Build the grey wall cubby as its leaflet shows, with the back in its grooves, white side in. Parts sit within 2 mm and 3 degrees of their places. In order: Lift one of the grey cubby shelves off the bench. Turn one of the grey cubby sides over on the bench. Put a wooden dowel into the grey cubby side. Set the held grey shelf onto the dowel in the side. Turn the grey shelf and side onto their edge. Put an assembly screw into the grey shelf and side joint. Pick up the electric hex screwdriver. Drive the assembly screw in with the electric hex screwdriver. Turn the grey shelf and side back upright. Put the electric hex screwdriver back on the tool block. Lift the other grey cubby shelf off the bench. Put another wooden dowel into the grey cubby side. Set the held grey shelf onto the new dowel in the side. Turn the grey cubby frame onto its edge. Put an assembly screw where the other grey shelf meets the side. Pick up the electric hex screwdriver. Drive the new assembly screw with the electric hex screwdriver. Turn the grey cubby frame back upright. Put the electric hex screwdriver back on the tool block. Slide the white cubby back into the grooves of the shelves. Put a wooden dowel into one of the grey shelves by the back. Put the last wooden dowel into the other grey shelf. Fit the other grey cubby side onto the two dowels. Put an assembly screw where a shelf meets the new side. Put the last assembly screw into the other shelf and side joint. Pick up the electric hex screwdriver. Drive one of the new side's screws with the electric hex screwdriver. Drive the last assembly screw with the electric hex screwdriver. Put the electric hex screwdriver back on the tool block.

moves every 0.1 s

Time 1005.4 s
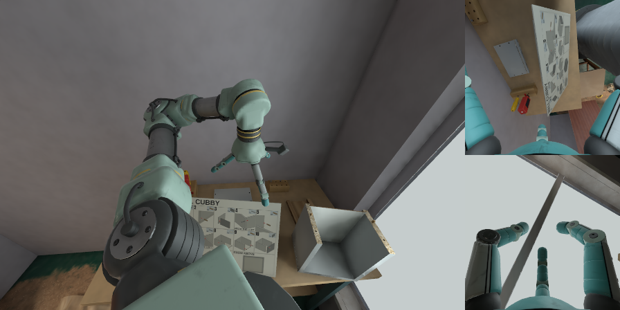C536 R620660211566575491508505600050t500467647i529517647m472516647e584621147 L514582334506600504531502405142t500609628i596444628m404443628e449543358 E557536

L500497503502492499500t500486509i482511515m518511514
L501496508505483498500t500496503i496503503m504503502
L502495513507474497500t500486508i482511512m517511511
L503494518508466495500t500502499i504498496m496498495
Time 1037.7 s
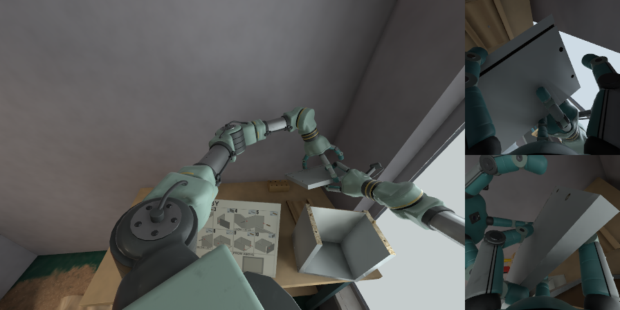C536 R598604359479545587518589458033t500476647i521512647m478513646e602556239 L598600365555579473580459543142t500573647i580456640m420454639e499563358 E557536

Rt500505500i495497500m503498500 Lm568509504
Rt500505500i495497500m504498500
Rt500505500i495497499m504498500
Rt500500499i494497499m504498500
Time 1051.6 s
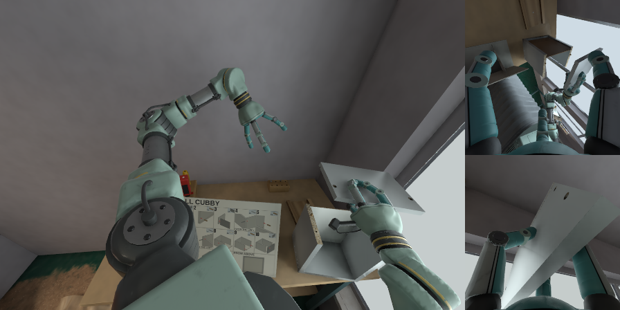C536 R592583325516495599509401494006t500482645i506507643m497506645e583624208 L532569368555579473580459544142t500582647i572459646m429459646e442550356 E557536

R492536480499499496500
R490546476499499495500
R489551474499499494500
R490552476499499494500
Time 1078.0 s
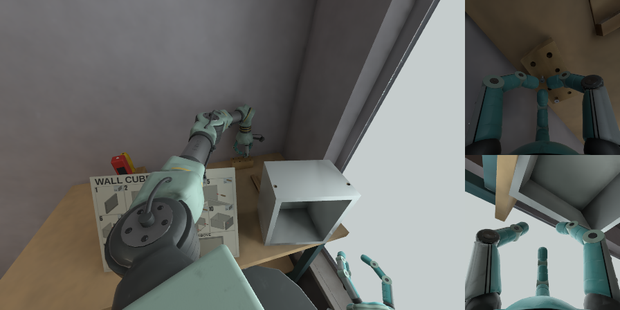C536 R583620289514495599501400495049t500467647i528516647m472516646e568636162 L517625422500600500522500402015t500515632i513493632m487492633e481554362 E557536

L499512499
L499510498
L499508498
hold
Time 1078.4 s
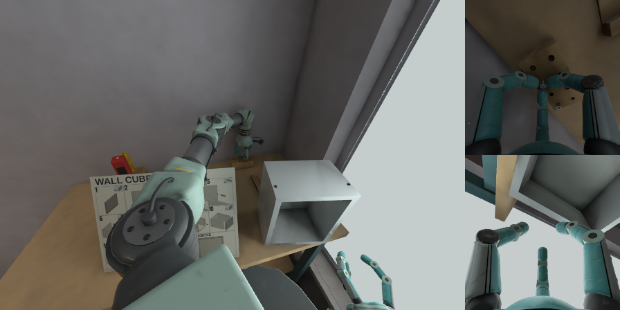C536 R583620289514495599501400495049t500467647i528516647m472516646e568636162 L517629422500600500522500402015t500515632i513493632m487492633e482557362 E557536

hold
L500499498
hold
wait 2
Lt500496500i496502500m504502500
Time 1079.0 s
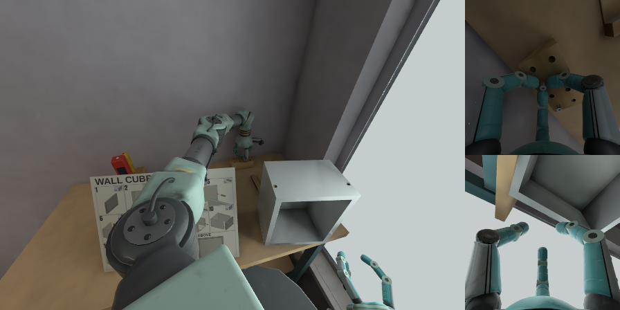C536 R583620289514495599501400495049t500467647i528516647m472516646e568636162 L517629423500600500522500402014t500515632i513493632m487492633e482557362 E557536

hold
Lt500496500i496502500m504502500
Lt500496500i496503500m504502500
Lt500499499i498501499m502501499
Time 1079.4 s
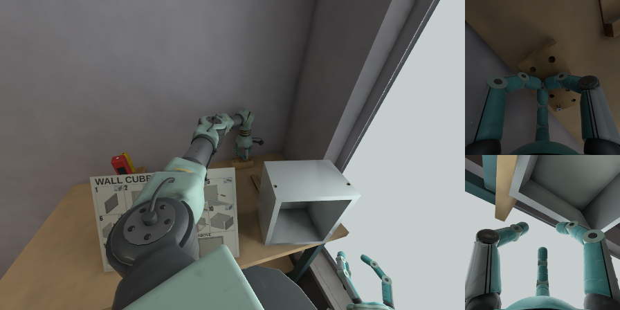C536 R583620289514495599501400495049t500467647i528516647m472516646e568636162 L517629423500600500522500402007t500512633i510494633m490494633e482557362 E557536

Lt500497497i495503496m505503496
Lt500495495i493504493m508505493
Lt500495496i493504494
Lt500495497m507504495
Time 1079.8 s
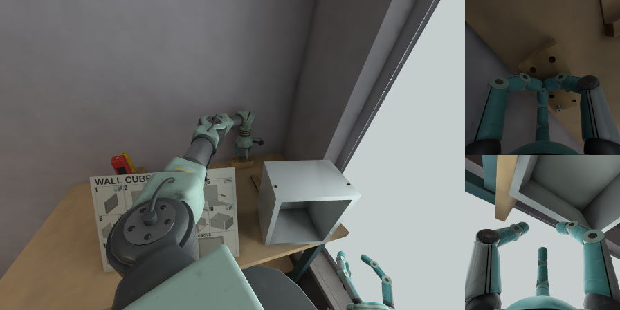C536 R583620289514495599501400495049t500467647i528516647m472516646e568636162 L517630422500600500522500402002t500510631i507496630m492496631e482557362 E557536

Li495503497m505503497
hold
hold
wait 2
L499497497
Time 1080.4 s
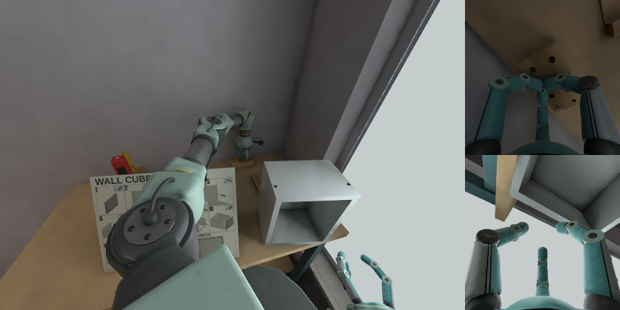C536 R583620289514495599501400495049t500467647i528516647m472516646e568636162 L517629422500600500522500402002t500510631i507496631m492496631e482557362 E557536

hold
hold
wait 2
L500497498
L500495498
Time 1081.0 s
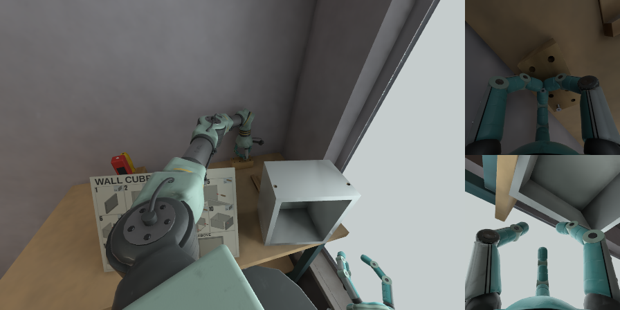C536 R583620289514495599501400495049t500467647i528516647m472516646e568636162 L517629422500600500522500402002t500510631i507496631m492496631e482557362 E557536

L500491498
L499486498
L499481498
L499477498
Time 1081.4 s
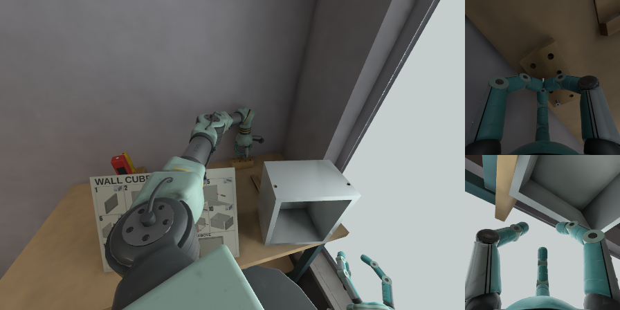C536 R583620289514495599501400495049t500467647i528516647m472516646e568636162 L517626422500600500522500402002t500510631i507496631m492496631e481555362 E557536

L500473497
L500470495
L503465490500501501500
L508459484501502501500
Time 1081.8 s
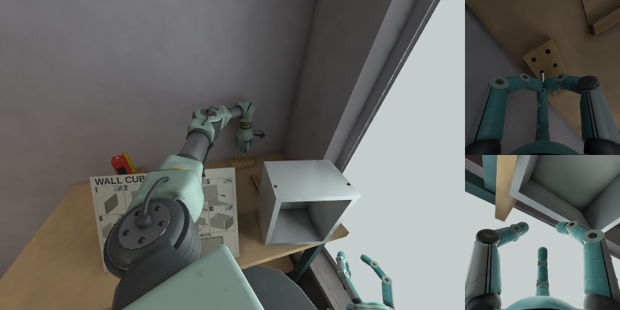C536 R583620289514495599501400495049t500467647i528516647m472516646e568636162 L517619422500600500522500402002t500510631i507496631m492496631e479551362 E557536

L518452476501504501500
L527447468502507501500
L536445462503509501500
L540444457503510501500
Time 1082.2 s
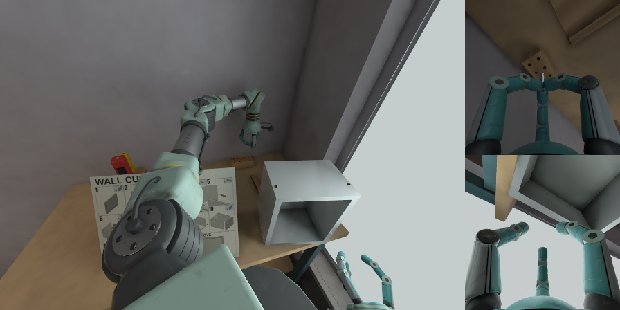C536 R583620289514495599501400495049t500467647i528516647m472516646e568636162 L526602413499600502515503401002t500510631i507496631m492496631e475543362 E557536

L543445453504510501500
L543445450503510500500
L543447447503510500500
L542448445503510499500
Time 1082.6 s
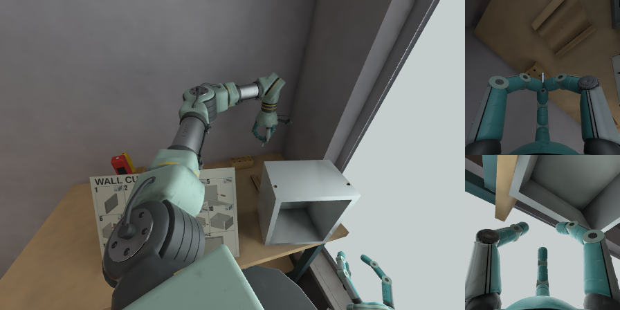C536 R583620289514495599501400495049t500467647i528516647m472516646e567636162 L539586398499600506505506400002t500510631i507496631m492496631e477534360 E557536

L542450441502510499500
L541452438502510499500
L540455435501509499500
L540457433501509499500
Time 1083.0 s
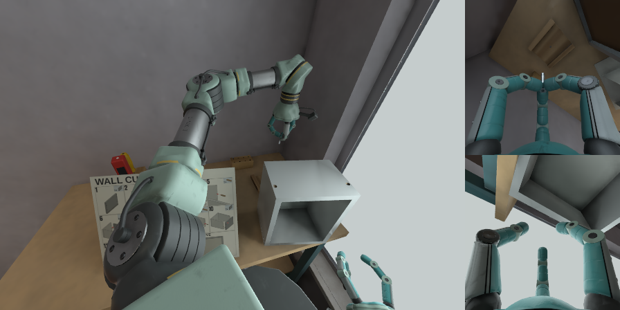C536 R583620289514495599501400495049t500467647i528516647m472516646e567636162 L551572381501600509495509401002t500510631i507496631m492496631e482525358 E557536

L539461431501509499500
L539463429500510499500
L538467427499510500500
L537471425498510500500
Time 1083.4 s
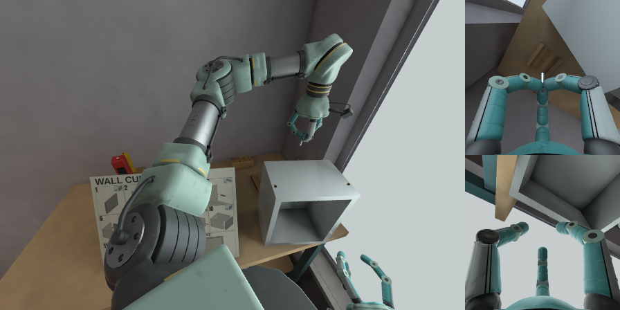C536 R583620289514495599501400495049t500467647i528516647m472516646e567636162 L563562360503600509485509402002t500510631i507496631m492496631e491518354 E557536

L536475424498509501500
L535480423497509502500
L534486423496508502500
L533493425495508502500
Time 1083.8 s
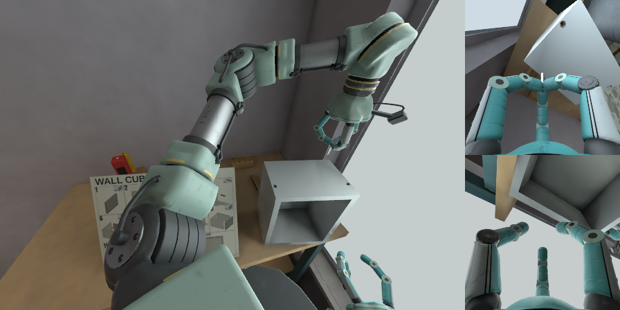C536 R583620289514495599501400495049t500467647i528516647m472516646e567636162 L574556337502600506476506403002t500510631i507496631m492496631e503512348 E557536

L527503435494506502500i496504497m505504496
L521511448495505502500e535511489
L512515467496503501500
L506515482
